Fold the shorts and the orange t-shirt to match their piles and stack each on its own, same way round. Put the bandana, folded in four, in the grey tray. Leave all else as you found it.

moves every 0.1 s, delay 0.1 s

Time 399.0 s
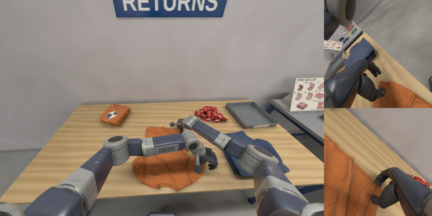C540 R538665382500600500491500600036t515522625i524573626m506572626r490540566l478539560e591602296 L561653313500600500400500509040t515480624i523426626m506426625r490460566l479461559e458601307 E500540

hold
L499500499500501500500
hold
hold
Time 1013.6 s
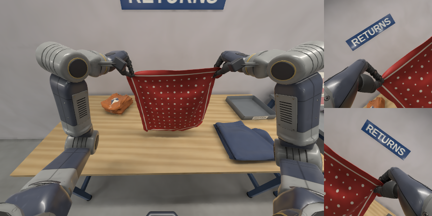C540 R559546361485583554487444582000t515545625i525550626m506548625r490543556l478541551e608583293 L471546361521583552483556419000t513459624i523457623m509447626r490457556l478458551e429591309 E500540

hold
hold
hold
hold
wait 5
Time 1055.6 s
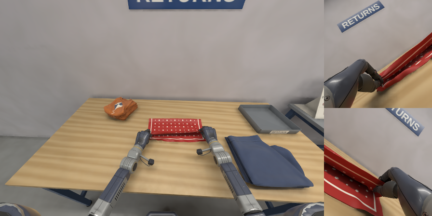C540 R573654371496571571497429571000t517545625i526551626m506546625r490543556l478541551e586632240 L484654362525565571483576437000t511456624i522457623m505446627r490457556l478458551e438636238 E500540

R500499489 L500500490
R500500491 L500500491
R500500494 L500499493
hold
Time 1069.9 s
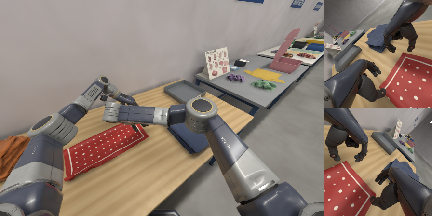C540 R474618351499600504562497578042t515518624i523576625m506576625r490540566l479539560e534561314 L454618379504600491401503485043t515482624i524424626m506424625r490459566l479461560e416572307 E500540

R501499499
hold
hold
hold
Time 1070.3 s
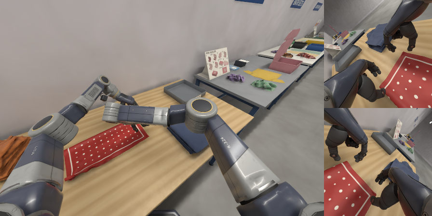C540 R474618351499600504562497578042t515518624i523576625m506576625r490540566l479539560e534561314 L453618379504600492401502485043t515482624i524424626m506424625r490459566l479461560e416572308 E500540

hold
R502499498 L502498498
hold
L502499498
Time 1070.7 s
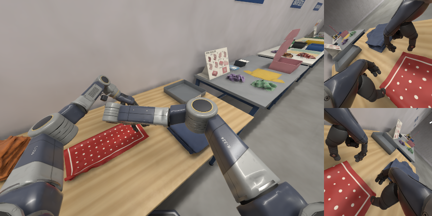C540 R474618351499600504562497578042t515518624i523576625m506576625r490540566l479539560e535561314 L454618379504600492401502485043t515482624i524424626m506424625r490459566l479461560e416572308 E500540

hold
L501499498
R501499499
R501501499 L501501498
R500504498 L500504497
R499509497 L499509497
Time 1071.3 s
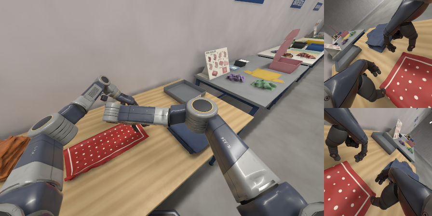C540 R474618351499600504562497578042t515518624i523576625m506576625r490540566l479539560e535561314 L454619379504600492401502485043t515482624i524424626m506424625r490459566l479461560e416572307 E500540

R498514496499500500500 L498513497501500500500
R498517496 L499516496
R498517496 L499516497501500500500
R499517497500500499500 L499516497
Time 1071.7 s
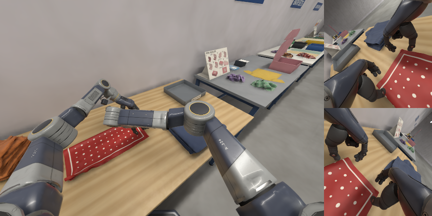C540 R473624350499600503562498578042t515518624i523576625m506576625r490540566l479539560e533564314 L453624378504600493401503485043t515482624i524424626m506424625r490459566l479461560e414576306 E500540

R500517498 L500516498
R501515499 L501515498
R501512499 L502512499
R501507499 L501507499
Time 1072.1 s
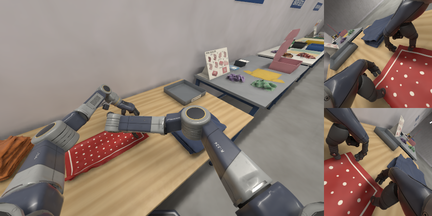C540 R473631349500600503562498578042t515518624i523576625m506576625r490540566l479539560e532569313 L452631378504600493401503485043t515482624i524424626m506424625r490459566l479461560e415580305 E500540

hold
hold
hold
R501500499
R501501499 L501500498
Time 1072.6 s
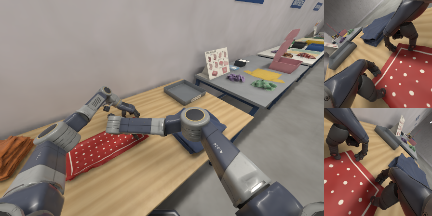C540 R473633349500600503562497578042t515518624i523576625m506576625r490540566l479539560e532570313 L452634378504600493401503485043t515482624i524424626m506424625r490459566l479461560e415581305 E500540

R501501499 L501501498
R501501499 L501502498
hold
R501501499 L501500499
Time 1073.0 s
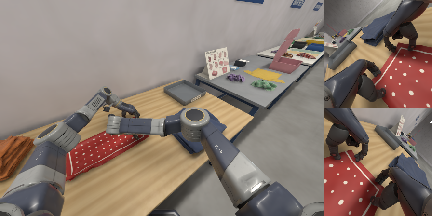C540 R473634349500600503562497578042t515518624i523576625m506576625r490540566l479539560e532570313 L452634378504600493401503485043t515482624i524424626m506424625r490459566l479461560e415581305 E500540

L501500499
L502501498
R501501499
L501502498
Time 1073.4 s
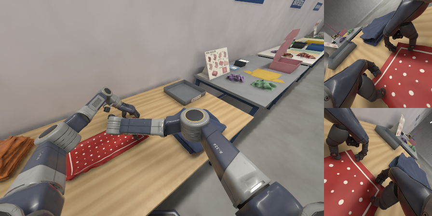C540 R473635349500600503562497578042t515518624i523576625m506576625r490540566l479539560e532571313 L452635378504600493401503485043t515482624i524424626m506425625r490459566l479461560e415581305 E500540

hold
Rt500499500
Lt500499501
Lm500499501
hold
Rm500499500 Lt500498500i500502500m500500501
R501502500t500504500i500496500m500495500 L501503499500500500500t500494500i500506500m500505500
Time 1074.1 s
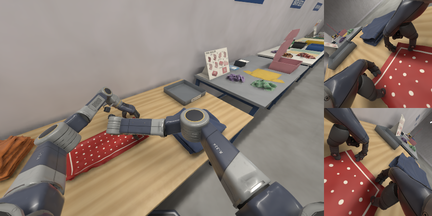C540 R473635349500600503562498578043t515518624i523576625m506576625r490540566l479539560e532571313 L452635378503600493401502485043t515482625i524424626m506424626r490459566l479461560e415581306 E500540

Lm500506500
Ri500496500m500495500 Lt500494500i500506500m500506500
R501502499t500504500i500496500m500495500 Lt500494500i500506500m500506500
Rt500504500i500496500m500495500 Lt500494500i500506500m500506500
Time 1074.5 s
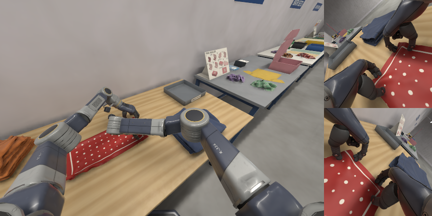C540 R472635350500600503562498578036t515520624i523571625m507570625r490540566l479539560e532571313 L452635379503600494401502485033t515478625i524432626m506430626r490459566l479461560e415581306 E500540

Rt500504500i500496500m500495500 Lt500493500i500506500m500506500
Rt500505500i500496500m500495500 Lt500492499i500506499m500506499
Rt500505500i500496500m500495500 Lt500492499i500506499m500506499
Rt500505500i500496500m500494500 L500502499t500493499i500505500m500506500
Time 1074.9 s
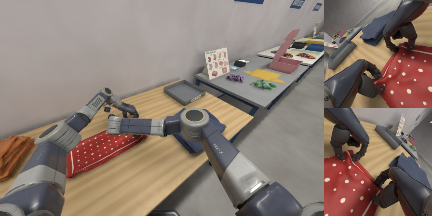C540 R472635350500600503562498578027t515523624i523566625m507565626r490540566l479539560e532571313 L452635378503600493401502485020t515472625i524440625m507436626r490459566l479461560e416581306 E500540

Rt500505500i500496500m499494500 L500502499t500494500m500505500
Rt500505500i500496500m499494500 L500503499t500495500i500504500m499506500
Rt500506500i500496500m500494499 Lt499495500i500505500m499506500
Rt500506500i500496500m500494499 Lt499494500i500505500m500501500
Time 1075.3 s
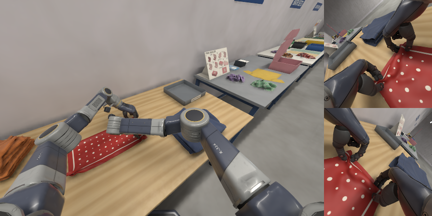C540 R472635350500600503562497578017t515528625i524561625m506559626r490540566l479539560e531571313 L453635378504600493401503485008t515466625i524445625m507441626r490459566l479461560e415581306 E500540

Rt500506500i500495500m500494500 Lt500494500i500506500
R501503499t500506500i500495500m500495500 Lt500493500i500506499
Rt500507500i500495500m500494500 Lt500492499i499506498
Rt500507500i500494500m500494500 Lt500494499i499503499m499502500
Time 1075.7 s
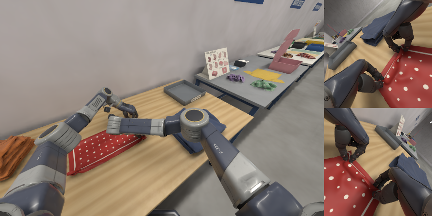C540 R472635350500600503562497578007t515533625i524556626m507553626r490540566l479539560e531571313 L453635378504600494401503485003t515462626i525448626m507441626r490459566l479461560e415581306 E500540

Rt500503499i500494499m500494499 Lt502479492i496511496m499510496r500500499l500500499
Ri500492499m500498499 Lt504465482i494518492m498517492r500500497l501500497
Rt500509498i499497499m499497498 Lt506457474i492523488m498521488
R501503498t502526492i497490496m498490495r500500498l500500498 Li493523488m499519489r500500497l501500497
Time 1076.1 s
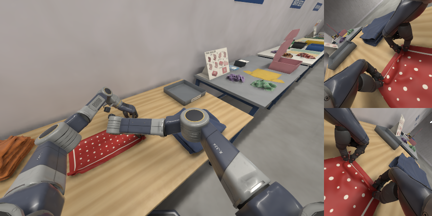C540 R472634350500600504562497578004t515532626i525552626m507550626r490540566l479539560e531571313 L453635378504600493401503485000t515461625i524448626m505444625r490459564l479461558e415581306 E500540

Rt504540482i494484492m497483490r500500497 Lr500500497
Rt506546474i493479489m497479486r500500497l501500497 Ll500500498
Ri492481490r500500497 Li492524488r500500497l500500498
Rt505545475i492483491r500500497l501501497 L500504499l500499498
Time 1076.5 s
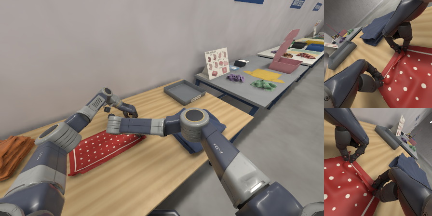C540 R472634350500600503562497578000t516536625i526550625m507550626r490540563l479539557e531571313 L453635378504600493401503485000t516460625i524448626m507444625r490460561l479460555e416581306 E500540

Ri493481490m497479487r500500497 Lr500499497l500499498
Rr500500497l500500498 Lt505457474l500499498
Ri495479490r500501497l500500498 L500503499l500499498
Rl500500498 Lr499499499
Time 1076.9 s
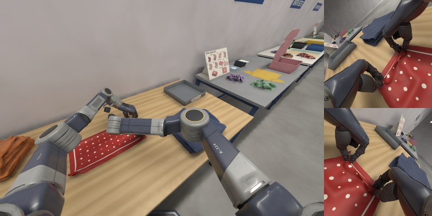C540 R472634350500600503562497578000t515537625i524551625m506550626r490540559l479540554e532571313 L453635378504600494401503485000t516460625i525448626m507444625r490459557l479459552e416581306 E500540

R502504498t506545475l500501498 Ll500499499
Rm497479486r499501498 Lr500499499
Ri495479489l500501499 Lr500499499
Rm497478486r500501499l500501499 L500504499r500499499
R502503498r500502499
hold
L500503499
R501504499
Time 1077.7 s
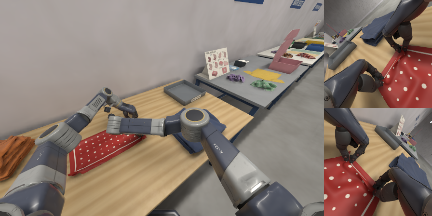C540 R472634350500600504562497578000t515537625i523551626m506549626r490543556l478542551e532571313 L453635378504600493401503485000t516460625i525448626m507444625r490457556l478458551e416581306 E500540

hold
R502504498
R502503498
L500504499
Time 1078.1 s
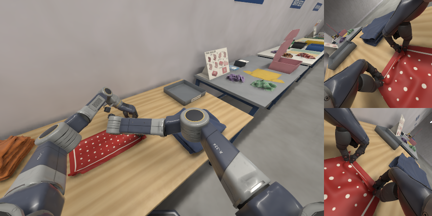C540 R472634350500600504562497578000t515536625i523551626m506549626r490543556l478542551e532571313 L453635378504600493401503485000t516460625i525448626m507444625r490457556l478458551e416581306 E500540

R502504498
hold
L500503499
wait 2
R500500498 L499499498
R499494497499499499500 L497493497
R497487495 L495486496500499500500
R495481493500499499500 L494480495501498500500
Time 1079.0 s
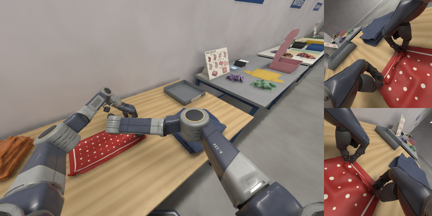C540 R472633349500600503562498579000t515537625i523551626m506549626r490543556l478542551e531570313 L452634378503600493401502485000t516460625i525448626m507445624r490457556l478458551e415581305 E500540

R494479493501499499500i494479489 L494478494
R494480493501498499500 L493479493500499499500
R494481493 L492480493500499499500
R493482493501499500500 L492481493500498499500
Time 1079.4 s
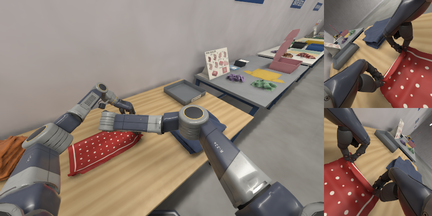C540 R469625347501600504560496580000t516537625i524550625m507549626r490543556l478542551e529566312 L449625375504600494401503483000t516460625i525448626m507445624r490457556l478458551e410579303 E500540

R491482492502498500500e492488498 L491481492
R491482491 L490482491500499499500
R490483490501498500500 L490482491501499498500e489493493
R489484490501498500500 L489483491
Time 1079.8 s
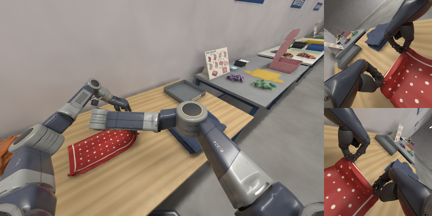C540 R465617344501600506558495581000t516537625i524550625m507549626r490543556l478542551e526562311 L445618372506600494402505481000t516460625i525448626m507445624r490457556l478458551e405577299 E500540

R489484490502498500500 L488483490500499499500
R488484490 L487484490500498499500
R487485489501499501500 L487485489500498499500
R487485488501498501500 L487486489500499499500
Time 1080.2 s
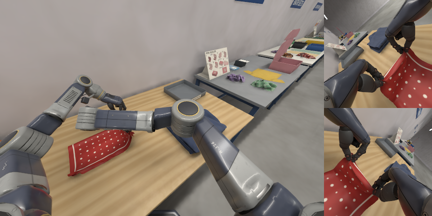C540 R460610340501600508556493582000t516537625i524550625m507549626r490543556l478542551e522559309 L440611369508600495402507480000t516460625i525448626m507445624r490457556l478458551e400575295 E500540

R490488490502498500500 L489488490
R493492493 L492491493500499499500
R496496495 L497495496
hold
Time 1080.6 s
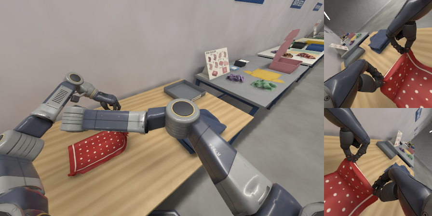C540 R455606337501600510555491583000t516537625i524550625m507549626r490543556l478542551e518557307 L435606365510599495403509478000t516460625i525448626m507445624r490457556l478458551e396574292 E500540

L501500499
hold
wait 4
L501499500
hold
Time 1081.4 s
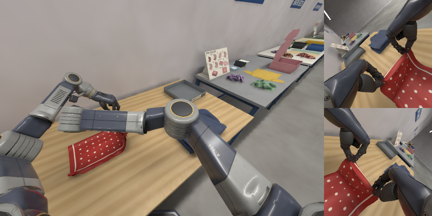C540 R454605336501600509555492583000t516537625i524550625m507549626r490543556l478542551e517557306 L434606365510599495403509478000t516460625i525448626m507445624r490457556l478458551e396574291 E500540

hold
hold
hold
Le505509503
Le509516505
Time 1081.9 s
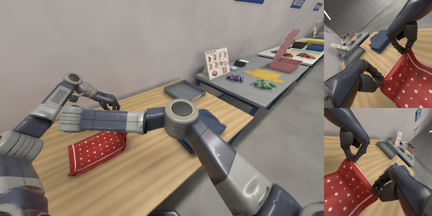C540 R454605336501600509555492583000t516537625i524550625m507549626r490543556l478542551e517557306 L434605365510599495403509478000t516460625i525448626m507445624r490457556l478458551e396574291 E500540

Le511517506
Le512516507
Le512515507
R502497499500499500500 L500497498e509510505
